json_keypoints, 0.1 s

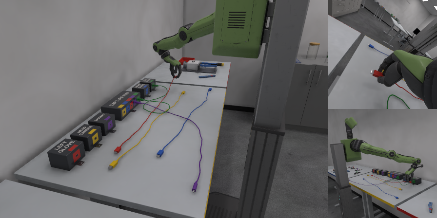R 473 -431 92, -6 2 -100, -99 12 7, 9, tips 15 34 124, 24 60 125, 6 57 125, -10 42 56. Base. Camera -80 935 517, 39 -82 -41, -91 -42 -1
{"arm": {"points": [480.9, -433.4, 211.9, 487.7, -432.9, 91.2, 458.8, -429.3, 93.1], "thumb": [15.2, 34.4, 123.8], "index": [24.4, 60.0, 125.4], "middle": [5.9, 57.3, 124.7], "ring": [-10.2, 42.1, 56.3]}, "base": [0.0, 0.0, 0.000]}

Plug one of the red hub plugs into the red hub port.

{"arm": {"points": [479.8, -433.1, 238.4, 482.3, -432.0, 118.0, 462.5, -429.5, 119.3], "thumb": [17.2, 52.8, 117.1], "index": [22.5, 50.1, 122.1], "middle": [5.5, 49.3, 120.9], "ring": [-10.2, 42.1, 56.2]}}
